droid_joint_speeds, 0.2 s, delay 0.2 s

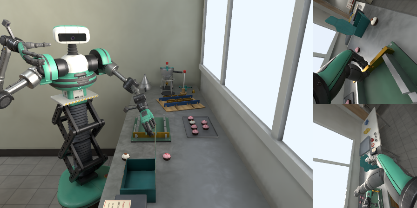R joints 27 64 36 126 78 -82 121, 426 -341 526, 68 73 -4, 66 -63 -40, 96, tips 15 -12 123, 21 106 124, 4 106 125, -13 107 122, -28 104 102. L joints 57 19 -54 68 33 -48 -11, 680 72 43, 37 21 -91, -69 71 -12, 5, tips 14 -35 124, 23 -54 126, 6 -55 126, -10 -42 56, -22 -42 51. Torso joints 302. Base. Camera 1518 -777 660, -64 69 -35, 73 68 0

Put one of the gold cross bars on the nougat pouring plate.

[0.00, 0.00, 0.00, 0.00, 0.00, 0.00, 0.00, 0.00, 0.000, 0.000, 0.000, 0.000, 0.000, 0.000, 0.000, 0.000, 0.000, 0.000, 0.000, 0.000, 0.000, 0.000, 0.000, -0.01, -0.01, 0.00, -0.03, -0.01, 0.02, -0.01, 1.00, 0.000, 0.000, 0.000, 0.000, 0.000, 0.000, 0.000, 0.000, 0.000, 0.000, 0.000, 0.000, 0.000, 0.000, 0.000, 0.000, 0.000, 0.000, 0.00]
